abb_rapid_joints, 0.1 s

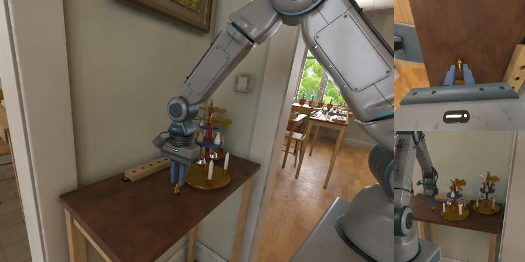R joints -19 35 -1 109 0 36 93, 520 154 53, 0 0 -100, 96 27 0, 18. Torso joints 536. Base. Camera 103 500 369, 69 -67 -27, -67 -73 9
MoveAbsJ [-19.1,34.9,-0.6,108.9,0.3,36.1,92.7], vmax, fine, tool0;
g_MoveTo 18.0;
Set_torso [536.4];
Set_base [0.0,0.0,0.0];

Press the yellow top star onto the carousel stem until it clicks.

MoveAbsJ [-19.1,37.0,-0.7,109.1,0.4,33.7,92.6], vmax, fine, tool0;
Set_base [0.1,0.0,0.0];
